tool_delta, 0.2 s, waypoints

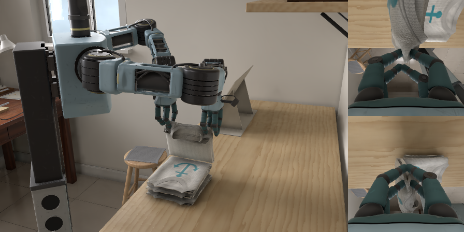R 125 464 1138, 0 100 0, -39 0 -92, 0, tips 19 -3 132, 19 6 134, -19 14 129, -19 -7 128. L -38 463 1207, -1 100 0, -39 0 -92, 5, tips 18 11 128, 19 -10 129, -19 -14 129, -19 -5 127. Base. Camera 1483, -1 34 94, 100 2 0

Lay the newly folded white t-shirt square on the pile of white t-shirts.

R501551533500501502500t500527481i500459466m500470482r500529480 L500551533500500502495t500481489i500531480m500531482r500474479
